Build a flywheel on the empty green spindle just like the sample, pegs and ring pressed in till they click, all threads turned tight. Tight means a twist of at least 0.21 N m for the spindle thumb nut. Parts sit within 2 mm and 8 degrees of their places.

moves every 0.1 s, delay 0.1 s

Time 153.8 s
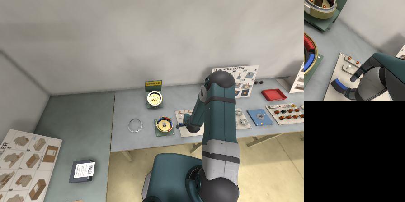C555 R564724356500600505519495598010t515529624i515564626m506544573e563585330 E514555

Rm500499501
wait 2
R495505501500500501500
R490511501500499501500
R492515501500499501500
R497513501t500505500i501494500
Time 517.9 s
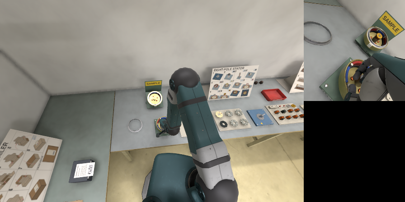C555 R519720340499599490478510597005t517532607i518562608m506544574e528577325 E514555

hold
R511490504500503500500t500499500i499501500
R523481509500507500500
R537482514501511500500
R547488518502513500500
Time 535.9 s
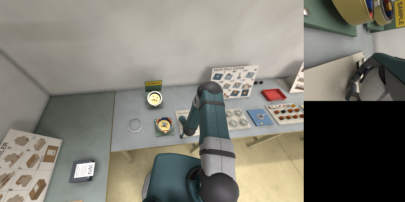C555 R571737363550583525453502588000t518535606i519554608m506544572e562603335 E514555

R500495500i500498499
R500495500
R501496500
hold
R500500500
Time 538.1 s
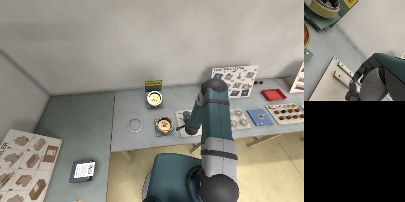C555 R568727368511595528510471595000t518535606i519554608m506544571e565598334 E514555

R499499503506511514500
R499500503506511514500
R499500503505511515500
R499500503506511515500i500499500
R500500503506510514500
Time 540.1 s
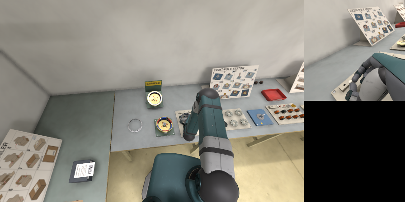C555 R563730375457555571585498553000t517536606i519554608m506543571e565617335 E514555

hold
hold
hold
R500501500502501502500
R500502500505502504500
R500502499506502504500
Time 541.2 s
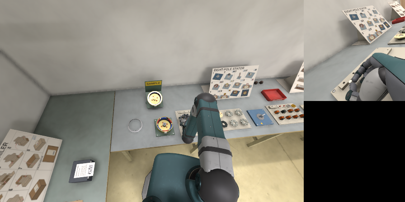C555 R563732375456547577587499550000t517536606i519554608m506543571e565623335 E514555

R500501500
R500502500
R500503500
R500502500
R500501500
hold
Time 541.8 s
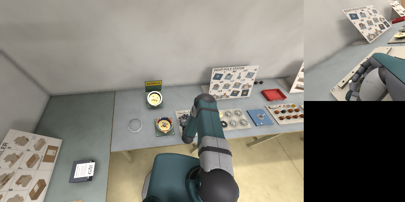C555 R563733375456547577587499550000t517536606i519554608m506543571e565624335 E514555

hold
R500501500
R500502500
R500503500
R500503499
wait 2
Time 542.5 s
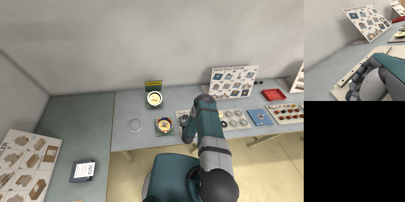C555 R563734375456547577587499550000t517536606i519554608m506543571e565625335 E514555

hold
Rt500501500
R499501499t500499500i500499500
Rt500498500i500502500
R500500500t500495500i499505500
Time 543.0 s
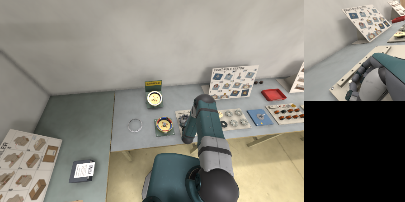C555 R563734375456547577586499550000t517535606i519554608m506543571e565626335 E514555

Rt500494502i499510500m500500501
Rt500497500i499508500m500500502
hold
Rm500500502
R500499500t500501500i500500499
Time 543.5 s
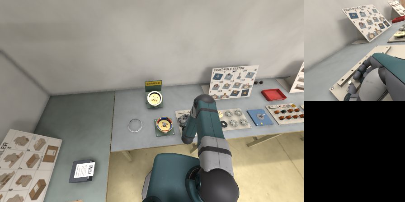C555 R563734375456547577586499550008t517531606i518563608m506543573e565625335 E514555

R500492500
R500486500498499498500i500499500
R500486501492495489500
R500490501486490481500
R500493501483487477500
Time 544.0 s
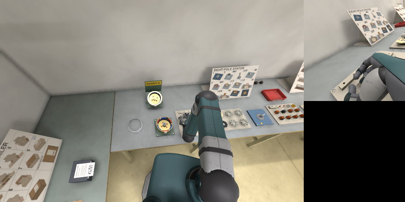C555 R563729375459561568582492557006t517531607i518563608m506543574e565615335 E514555

R500494501482485476500
R500495502481482476500
R500496502481481477500
R499497502481479478500
R499498502482478479500
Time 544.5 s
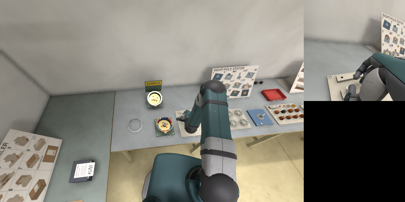C555 R564729374477592531554486583006t517532607i518563608m506543574e564597334 E514555

R499498502482477480500
R500498502483477482500
R500500501487481486500
R499502501492487491500
R499502501496493496500
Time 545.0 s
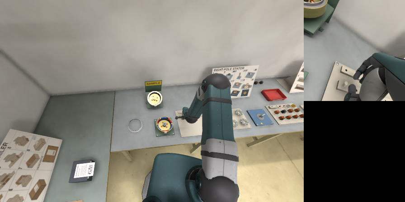C555 R565729373499600502518498598006t517532607i518563608m506543574e562589332 E514555

R500501500498497498500
hold
hold
hold
R498501501501497498500
R497502501502494496500
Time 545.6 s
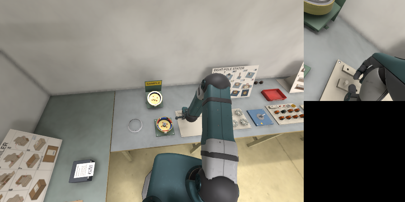C555 R565729373501600500515500599006t517532607i518563608m506543574e562589332 E514555

R496503501503491494500
R496504501503490492500
R496504501503490492500
R497504501503491493500
R498505501502494496500
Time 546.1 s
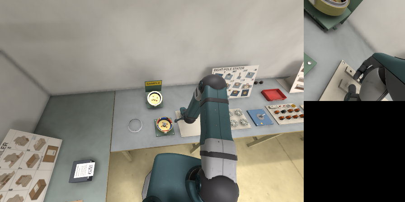C555 R563731374512599506498494600006t517532607i518563608m506543574e560593333 E514555

R499506501501498498500
R500505500
R500502500500500500500
hold
R500500500
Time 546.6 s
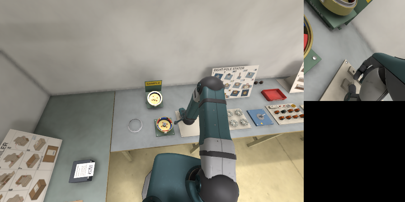C555 R563733375515599508494493600006t517532607i518563608m506543574e560595334 E514555

Rt500504500i500495500
hold
Rt500504500i501495500
Ri501494500
Rt500502500i501494500
Ri500497500
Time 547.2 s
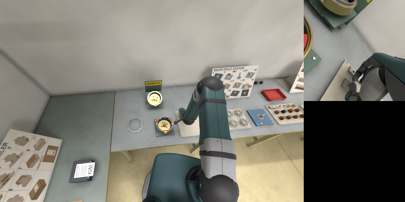C555 R563733375515599508494493600000t517536607i519556609m506543574e560595334 E514555

Rt500499498i500499498
Rt501502497i501497497m500500498
Rt501504496i501495496m500500497
Rt501504498i501496498m500500497
Rm500500497
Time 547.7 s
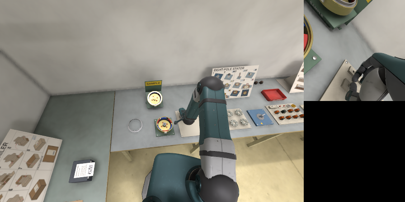C555 R563733375515599508494493600000t518535605i519554607m506543572e560595334 E514555

Rt501505498i501495498m500500497
Rm500500497
Rm500500497
hold
Rt500506498m500500497
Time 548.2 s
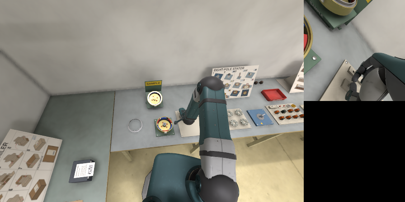C555 R563733375515599508494493600000t518535606i519554608m506544567e560595334 E514555

R500498500
R499496500m500500497
R499494500
R499493500500499500500
R499493500i501494497m500501499
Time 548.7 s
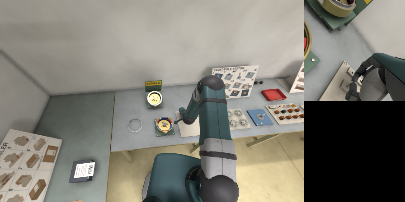C555 R563731375515599508494493600000t517536606i519554608m506544564e559593333 E514555

R499494500
R500496500
R500498500500500500500
R500500500
hold
R500498500t501504498i500495497
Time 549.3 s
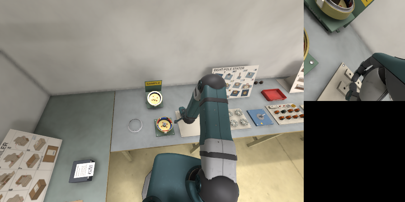C555 R562729375515599508493493600000t517536606i520554608m506544563e559591333 E514555

R497487499i500496498
R492476497499500501500t501503499i500497498
R479472494498500504500t501502499m500500501
R466476490498500506500i500498499m500500502
R458482487497499507500m500500503
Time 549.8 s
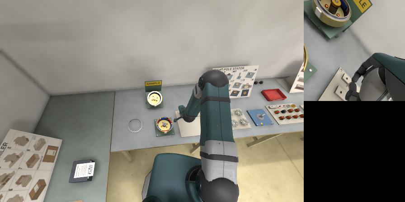C555 R556720373511599507493494600000t518535606i519554608m506544563e554580330 E514555

R455486487496499508500t500501499m500500503
R455491487496499508500m500500503
R458497488496499507500m500499503
R471506492i500499499
R485513496499499502500m500500502
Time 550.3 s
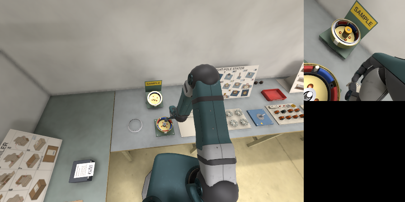C555 R534715366499600501492499600000t518535606i519553608m506544568e542576327 E514555

R495511498
R498505500500500501500
hold
Rm500500501
hold
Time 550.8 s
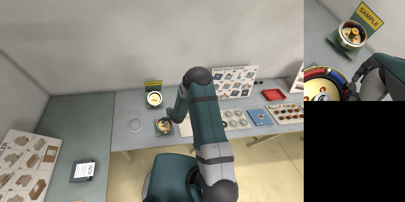C555 R532719365497600500492500600000t518535606i519554608m507544569e540578328 E514555

hold
R500500499499497498500
R499500499497494495500
R498500500496492495500
R498501499497493495500
R499504499497497498500
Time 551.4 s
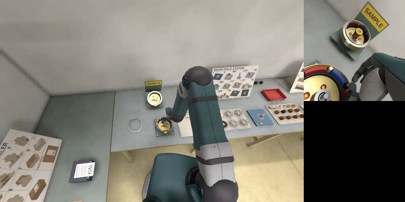C555 R532719365504600496484504599000t518535606i519554608m507544570e540577328 E514555

R500506500497501500500
R501506501
R501506500
hold
hold
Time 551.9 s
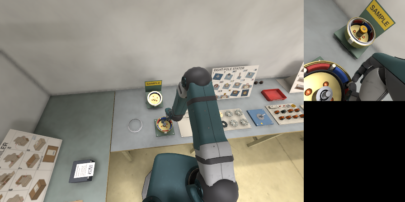C555 R532722365504600493483507598000t518535606i519554608m507544570e540580329 E514555

hold
R500501500
hold
R499502500
hold
R500501500
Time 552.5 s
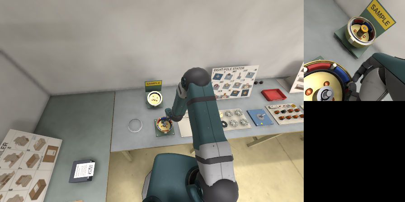C555 R532722365504600493483507598000t518535606i519554608m507544570e539580329 E514555

hold
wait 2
R500501500t500504499i501497499
R501502501t500506498i501495498m500500498
Rt500506497m500500497
R501502500t500507497i501494497
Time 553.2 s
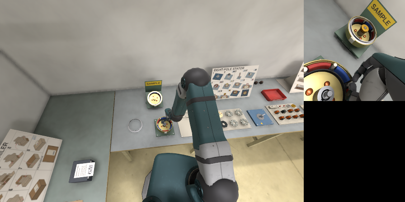C555 R532723365504600493483507598000t518535606i519554608m507544569e540581329 E514555

R500502500m500500497
R500503500t500506497m500500497
hold
Rm500501498
hold
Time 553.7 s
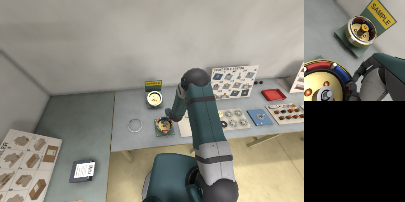C555 R532723365504600494483507598000t518535606i519554608m507544564e539581330 E514555

hold
R501502499502500500500
R501502499505500501500
R501502499506500501500
R501502500505500501500
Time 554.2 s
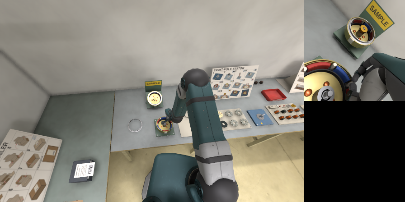C555 R532723365503600499484501599000t517536606i519554608m507545564e540582330 E514555

R500502500503500500500
hold
hold
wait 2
R501501500t501504498i501495497m500500499
Rt500501499i500498499
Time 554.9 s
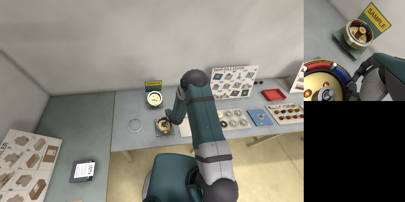C555 R532723366503600502483499599000t517536606i519554608m507545564e539583330 E514555

R500500500t500499500i500501500m500500501
Rt500496501i500504500m500500501
R500499500t500495501i500506500
R501494500t500495501
R501489500t500500499i499505500m500499503
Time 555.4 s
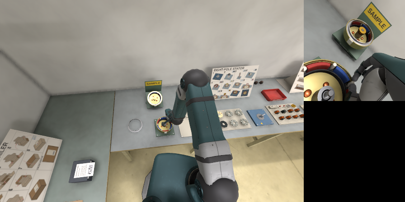C555 R532723365503600502483499599005t517531607i519558608m507545564e540582330 E514555

R500491500t500502500m500499506
R500496500i499502500m500499507
R500499500m500500506
Rm500500504
Rm500500503
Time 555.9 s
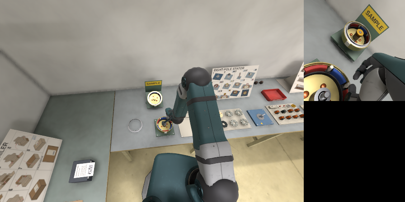C555 R532720365503600502483499599005t517532607i518562608m507544572e540580329 E514555

hold
R500499500
R500493499500501501500
R500486498499503502500
R500485498499503502500
R500488499499503502500
